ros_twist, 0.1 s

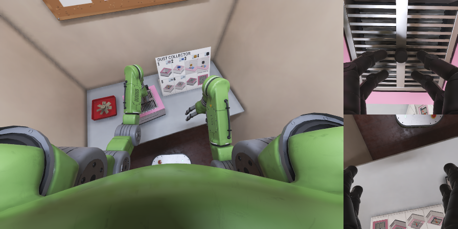R 347 -175 1032, 0 0 -100, 0 100 0, 126, tips 18 -74 147, 18 74 147, -18 74 147, -18 -74 147. L 530 168 932, 0 0 -100, 93 36 0, 43, tips 19 31 147, 18 -29 147, -18 -28 147, -18 25 147. Base. Camera 93 -3 1626, 41 -2 -91, -5 -100 0

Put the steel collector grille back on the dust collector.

right_twist: {linear: {x: 0.000, y: 0.000, z: 0.000}, angular: {x: 0.00, y: 0.00, z: 0.00}}
right_gripper: {position: 0.126}
right_thumb: {thumb_x: 0.000, thumb_y: 0.000, thumb_z: 0.000}
right_index: {index_x: 0.000, index_y: 0.000, index_z: 0.000}
right_middle: {middle_x: 0.000, middle_y: 0.000, middle_z: 0.000}
right_ring: {ring_x: 0.000, ring_y: 0.000, ring_z: 0.000}
left_twist: {linear: {x: -0.003, y: 0.028, z: 0.140}, angular: {x: 0.00, y: 0.00, z: 0.00}}
left_gripper: {position: 0.036}
left_thumb: {thumb_x: 0.000, thumb_y: -0.022, thumb_z: -0.003}
left_index: {index_x: 0.000, index_y: 0.000, index_z: 0.000}
left_middle: {middle_x: 0.000, middle_y: 0.000, middle_z: 0.000}
left_ring: {ring_x: 0.000, ring_y: 0.000, ring_z: 0.000}
cmd_vel: {linear: {x: 0.000, y: 0.000}, angular: {z: 0.00}}
